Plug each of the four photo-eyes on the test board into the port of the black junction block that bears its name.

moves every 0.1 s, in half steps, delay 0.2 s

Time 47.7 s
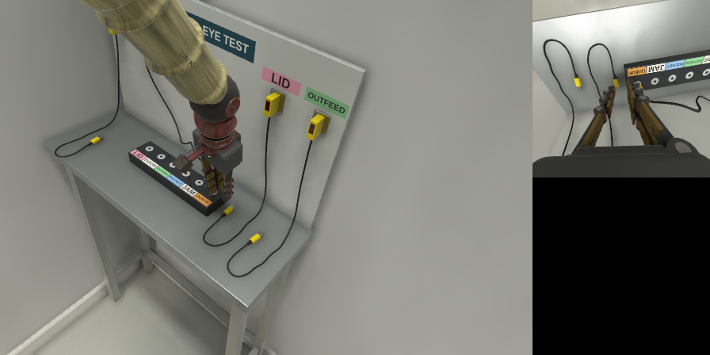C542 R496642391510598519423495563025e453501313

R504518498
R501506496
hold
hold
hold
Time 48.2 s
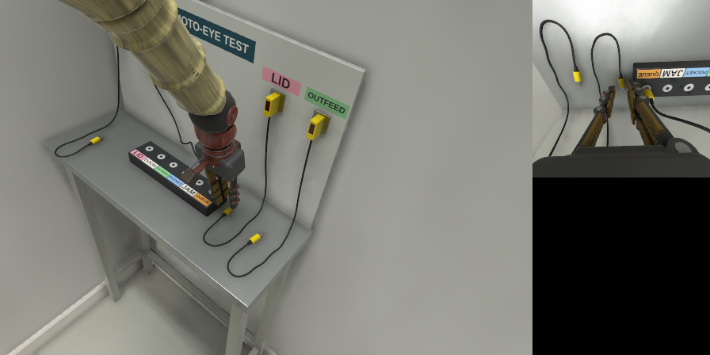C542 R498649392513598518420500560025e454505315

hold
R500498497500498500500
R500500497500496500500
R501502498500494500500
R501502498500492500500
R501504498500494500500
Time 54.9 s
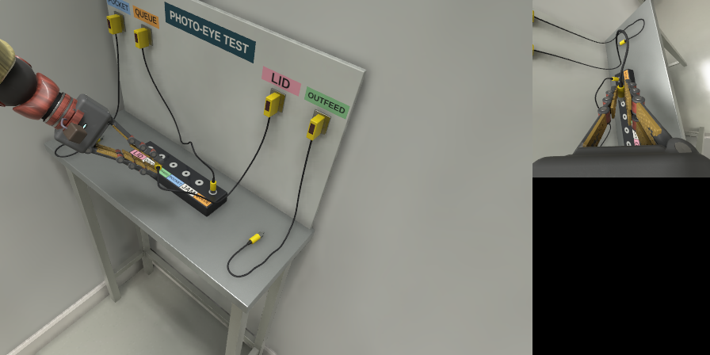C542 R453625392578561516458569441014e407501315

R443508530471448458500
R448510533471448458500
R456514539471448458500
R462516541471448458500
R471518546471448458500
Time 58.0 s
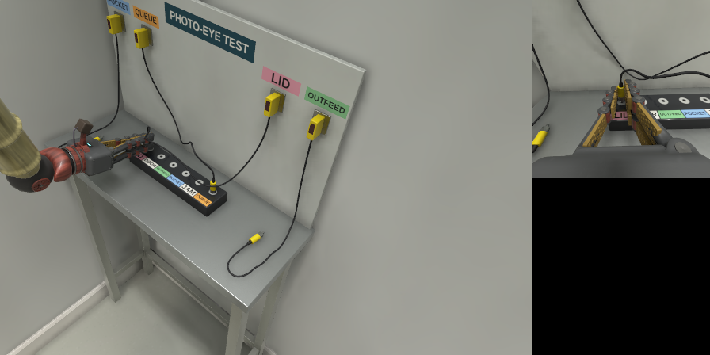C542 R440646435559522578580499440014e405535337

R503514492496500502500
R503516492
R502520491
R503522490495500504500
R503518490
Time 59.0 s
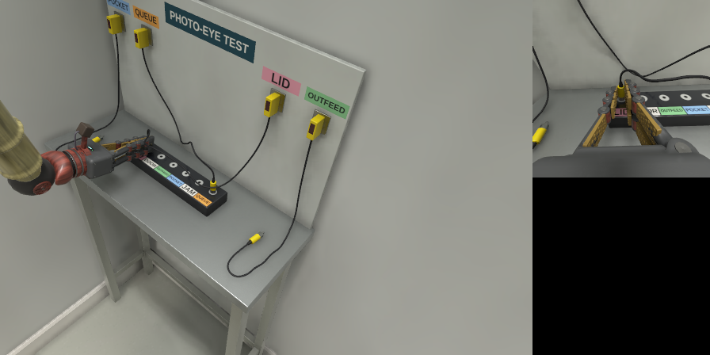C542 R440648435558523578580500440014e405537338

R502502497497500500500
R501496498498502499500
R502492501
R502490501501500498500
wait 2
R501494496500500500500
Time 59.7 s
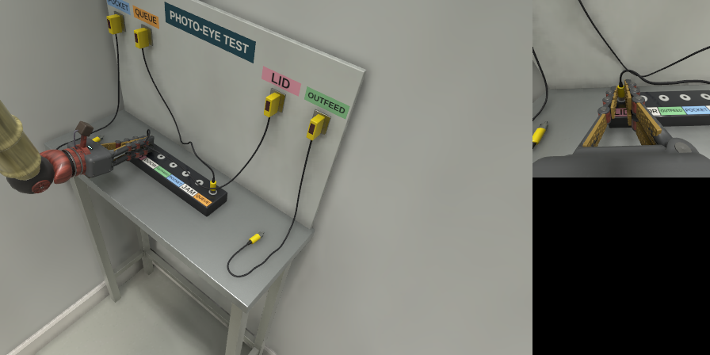C542 R439648435559523577580499440014e405537338

hold
hold
hold
hold
hold
hold
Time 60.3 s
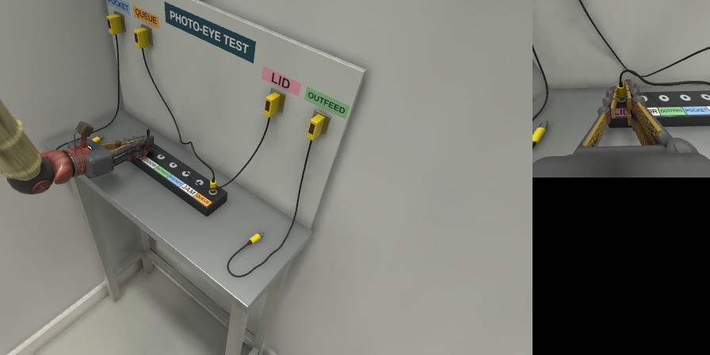C542 R439648435559523578580499440014e405536337

hold
R501496496500500500511
hold
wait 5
R496492492503500500500
R486486482
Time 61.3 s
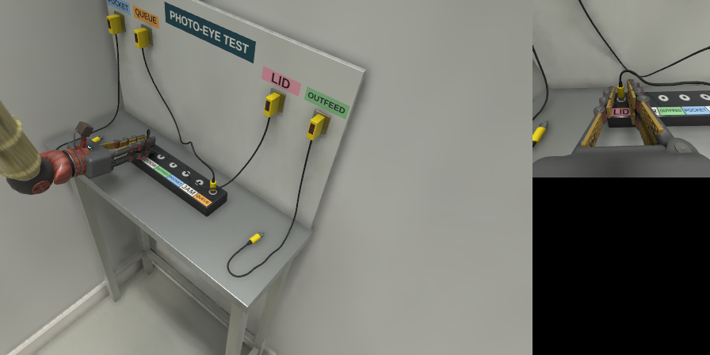C542 R439648435559523577580499440025e405536337

R463480462503502502500
R440474443504506505500
R438472439512520514500
R458476449523538530500
R479484464532552541500
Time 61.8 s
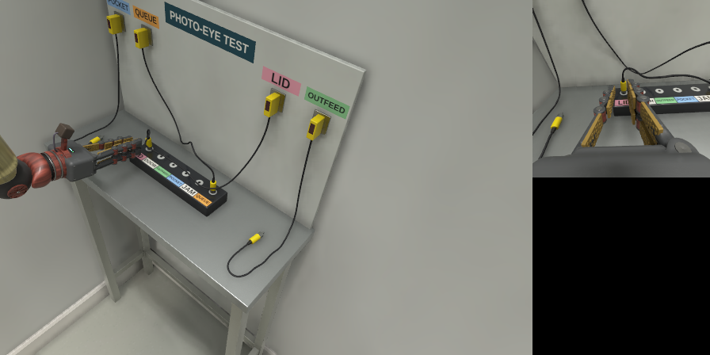C542 R429644425562522575576505436025e396532333

R491486476534556545500
R493488482534558545500
R494488485532558547500
R492486491532558547500
R488488496534556545500
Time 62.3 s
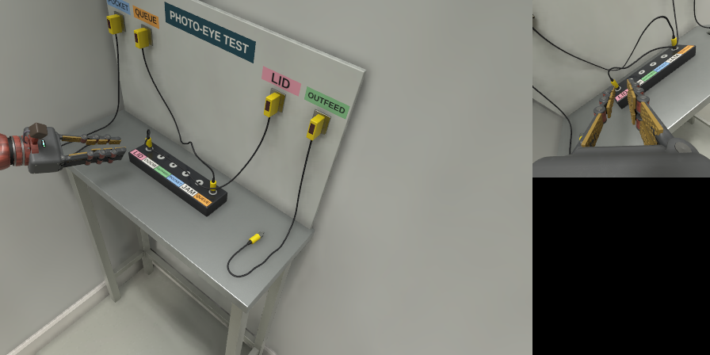C542 R426641419582531548531547417025e388530332

R486490502534556545500
R485490506534556545500
R482490514535556546500
R481492516534556545500
R477494520534556545500
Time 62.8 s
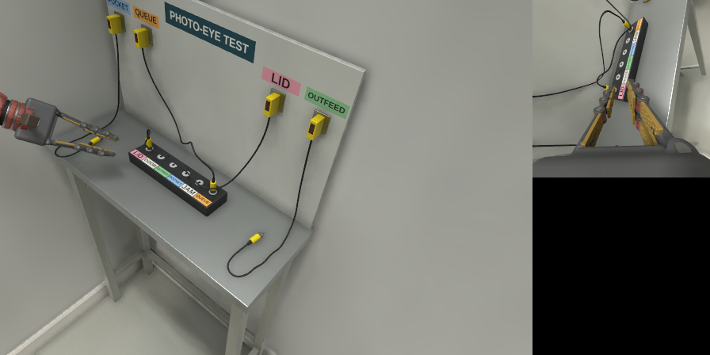C542 R422639421582554520469570436025e389527335

R474494525534554545500
R473496530532554547500
R472498531532554547500
R469502534534554545500
R466504535534554545500
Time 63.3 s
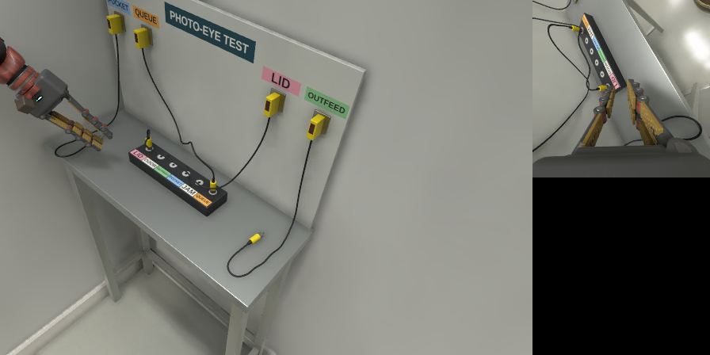C542 R415639428560579505422560484025e395525339

R464506538534554545500
R464506538534554545500
R464510538534554545500
R464514538532552544500
R468526539528542536500
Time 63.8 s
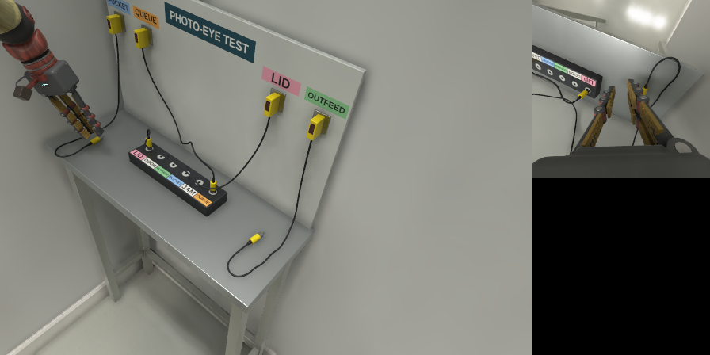C542 R405642438529595509411524539025e402525340

R476540535519528524500
R486546522509514514500
R494536511
R502518501502500501500
hold
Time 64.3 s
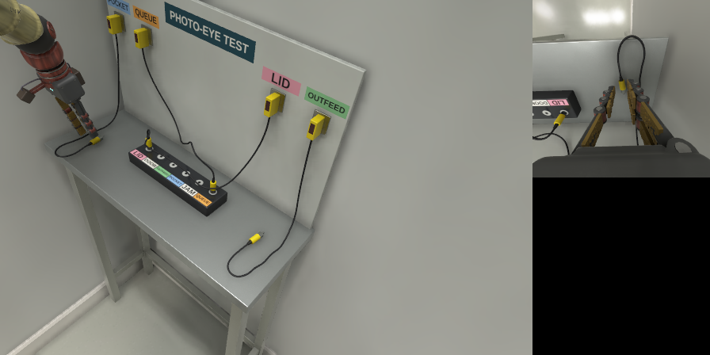C542 R400651447514598517420500560025e404531343

hold
hold
hold
hold
hold
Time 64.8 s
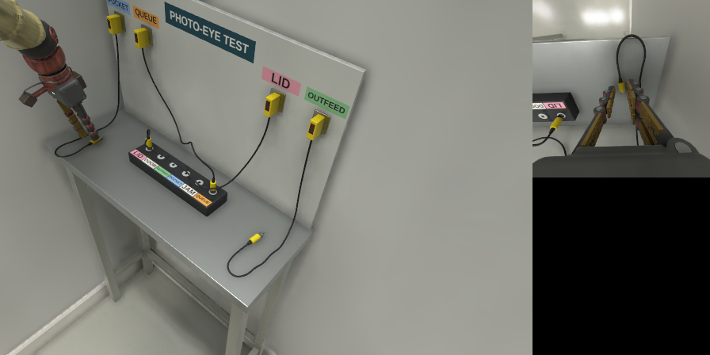C542 R400652446514597518420500560025e404531343

hold
hold
hold
R502496497
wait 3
R502496497500496500500
R502500497500488500500
R504504498502484501500
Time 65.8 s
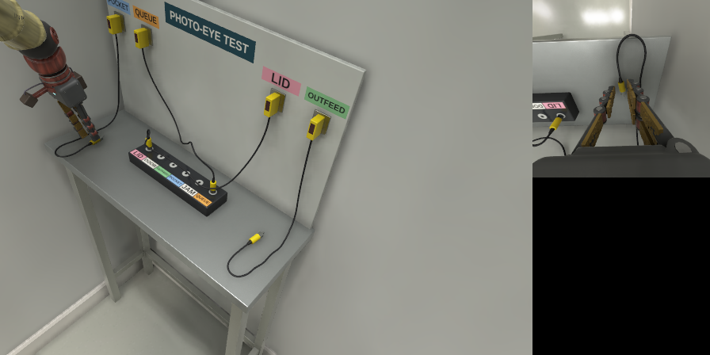C542 R400652447514597518420500560025e404531343

R504506498502482501500
R503506500500486500500
R501506498
R501506498
R501506498
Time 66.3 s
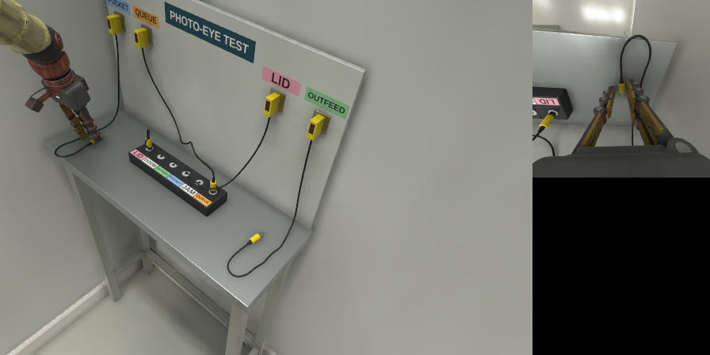C542 R401654447511597519413500549025e405532344

R501504498
R501506496
R501504496
R501504496
R500502497
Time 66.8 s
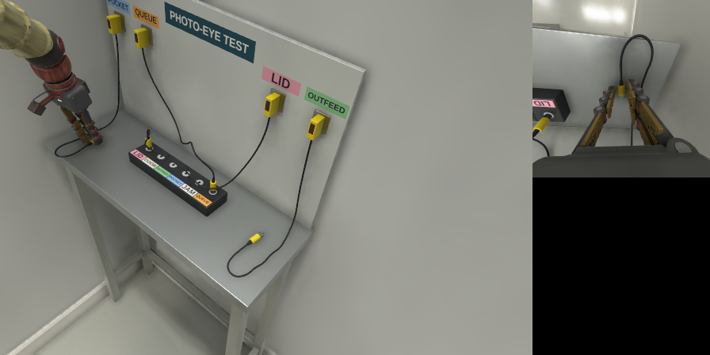C542 R401657447511597519413500549025e405534344

R501502496
R501496496
hold
hold
hold
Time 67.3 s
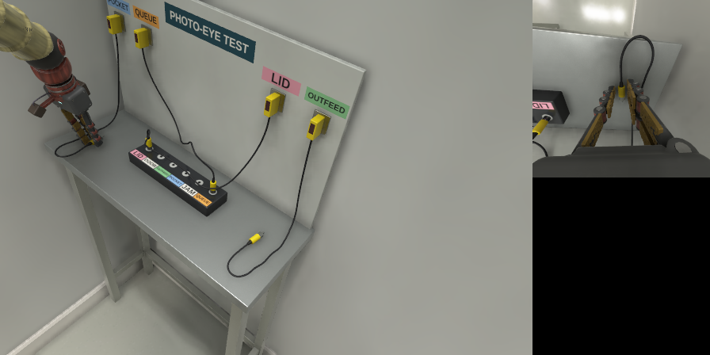C542 R401658447511597520413500549025e405534344

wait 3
R501498498500500500475
hold
hold
R502498497
hold
hold
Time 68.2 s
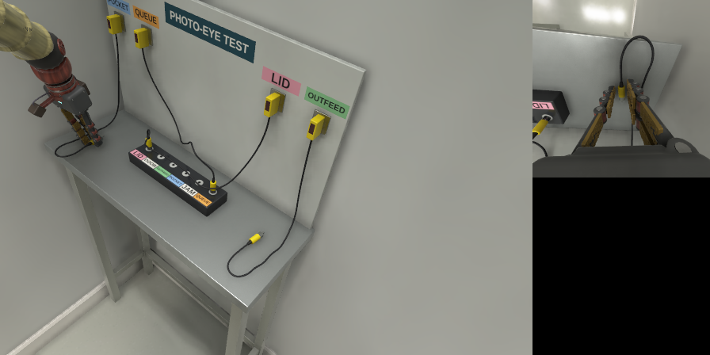C542 R401658447511598519413500549023e405534344

hold
hold
hold
R501488496
R501478496
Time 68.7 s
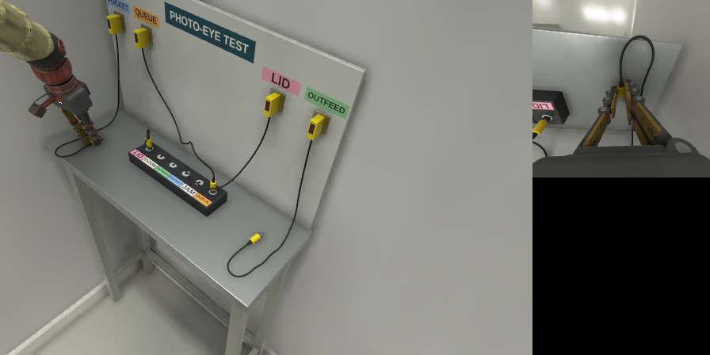C542 R401658447511598519413500549014e405534344

R500464497
R501458498
R501458498
R502466497
R500478497
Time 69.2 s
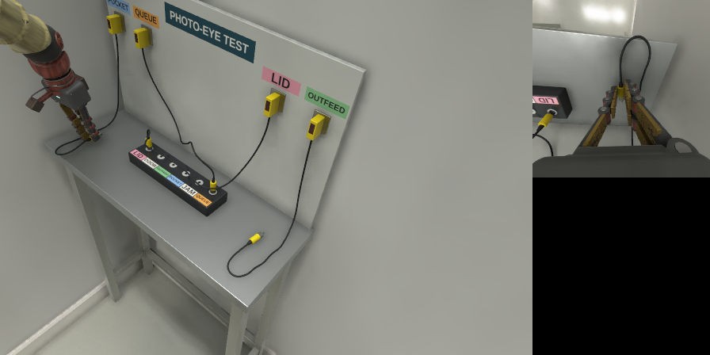C542 R401652447511597520413500549014e405529343

hold
hold
hold
R502494497
hold
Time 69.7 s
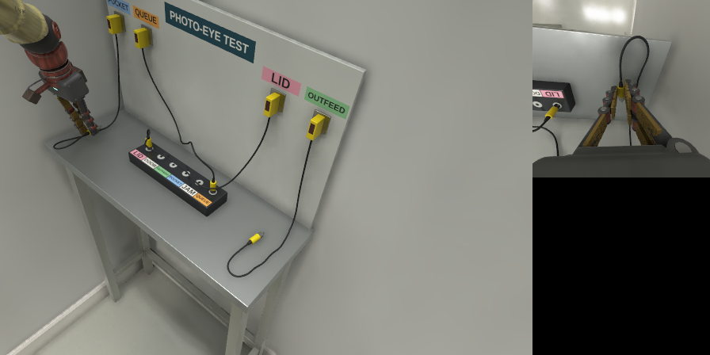C542 R401649447511598519413500549014e405528342

hold
hold
hold
hold
R500482490502502501500
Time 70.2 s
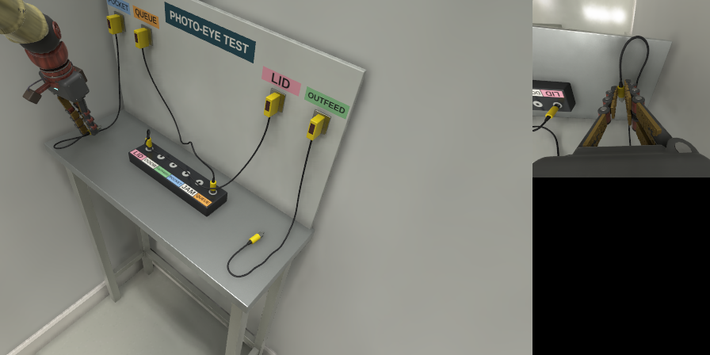C542 R401649447511598519413500549014e405528342

R502468481502506507500
R508454466507520520500
R519452454509536534500
R530458450512546547500
R537468448512550551500
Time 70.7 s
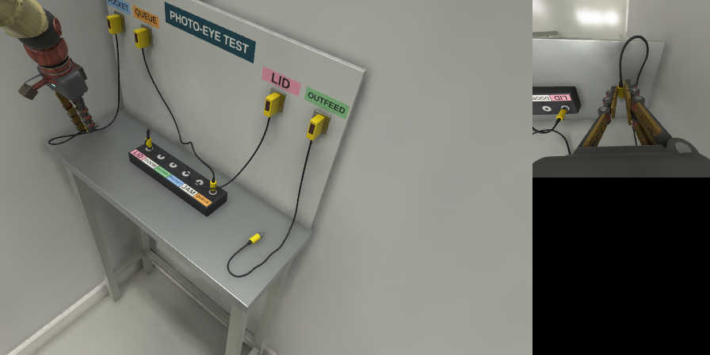C542 R401643443505597522418491557014e407522338

R544476445512552551500
R546478445512552551500
R553482442513552550500
R558486439513550550500
R563490440513550550500
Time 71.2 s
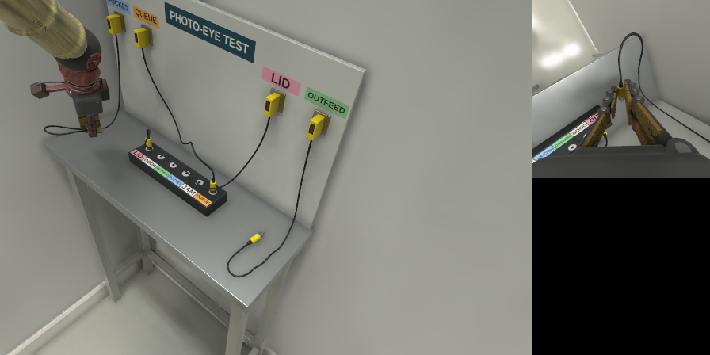C542 R412636428474588540468453582014e424508319

R564492441513550550500
R568496443514550548500
R569498444514550548500
R571500448514550548500
R573502452513550550500
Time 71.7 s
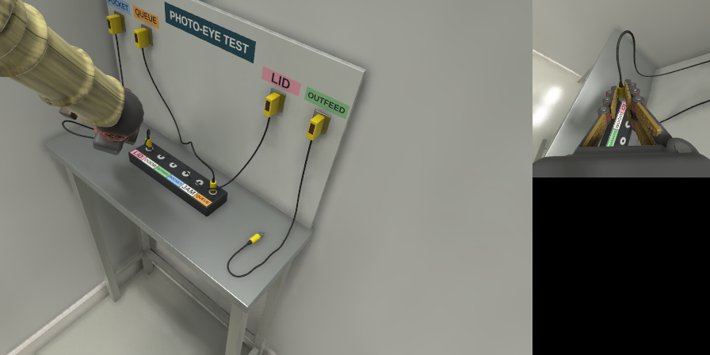C542 R429635413463567564527442577014e433514297

R575504456513550550500
R576508462513550550500
R574508468513550550500
R572508474513552550500
R569508482514552551500
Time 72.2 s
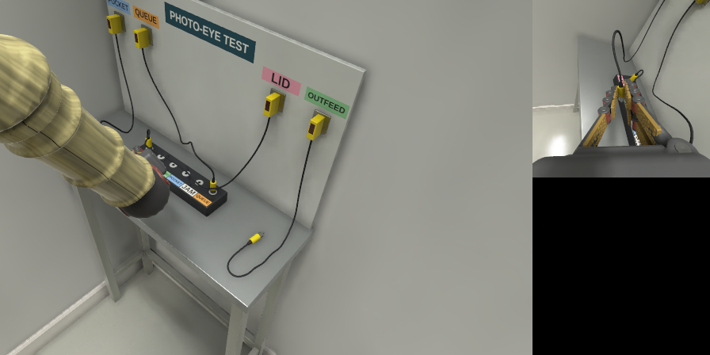C542 R446637404471546584573455551014e439518292

R566508492514554551500
R564512508513552550500
R564512525514548545500
R551510546510532530500
R535506556505516516500
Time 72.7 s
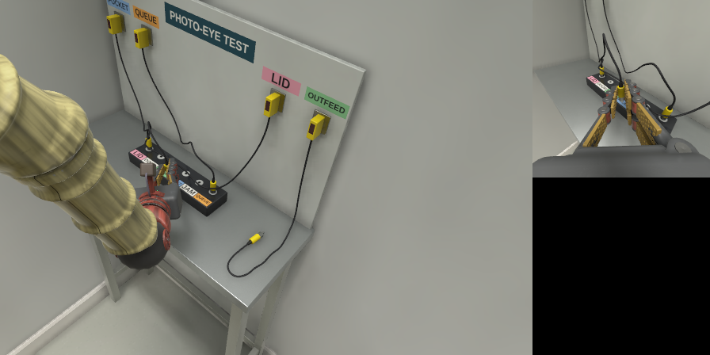C542 R463640402496528596599489507014e445524296

R517500550
R504500531
R499498514
R498500503
R500500500
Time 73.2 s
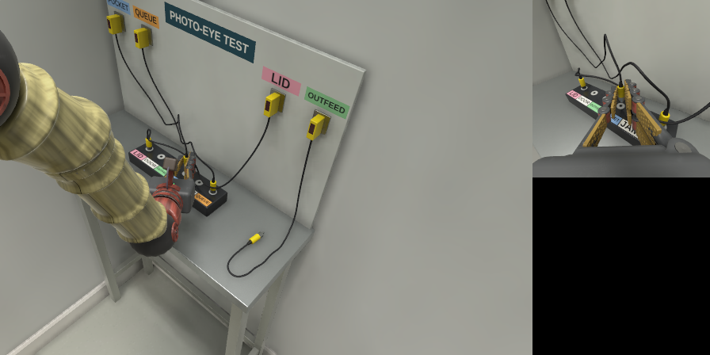C542 R470642413504525597600500496014e446531304

hold
hold
Re526474562
Re526474562
hold
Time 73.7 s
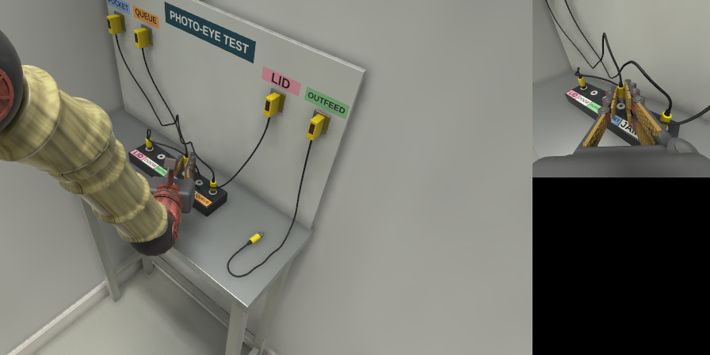C542 R470643413504524597600500496014e446532304

hold
hold
hold
R500498497
hold
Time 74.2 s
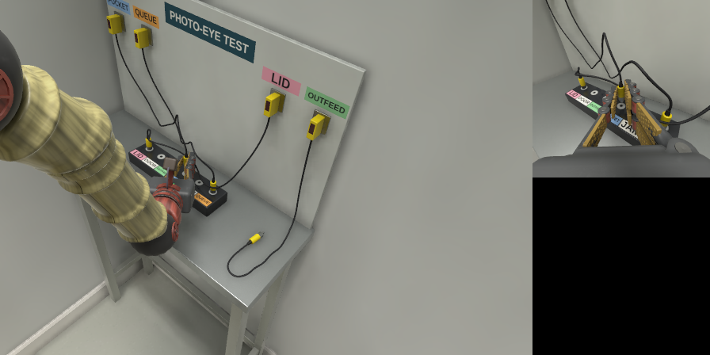C542 R470643413503524597600500496014e446532304

hold
R501496498
Re526474562
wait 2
R498502496503502500500
R498508496504502501500e505518516
R498512496
R501508498
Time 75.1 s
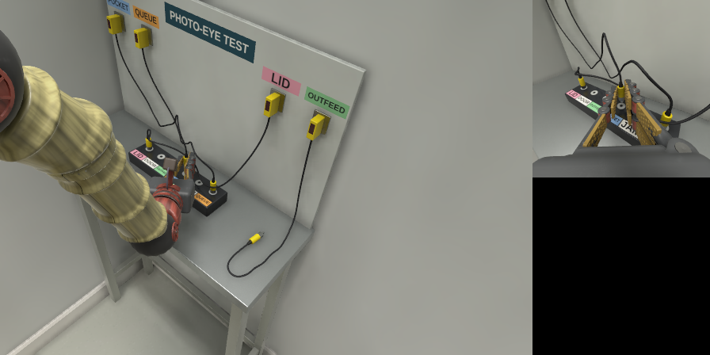C542 R470643413504524597600500496014e446532305

R501506496
R499506494
R499506494497500500500
R499508494
R499512494
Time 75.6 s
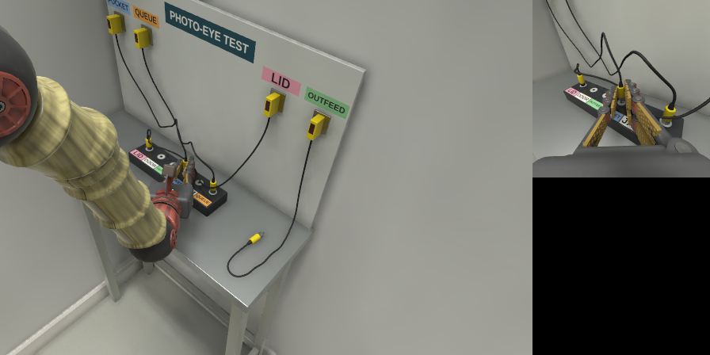C542 R470646413504522597600500496014e447535307

R498516493496500499500
R498516493494500501500
R499520492
R497524490
R497526490492500501500
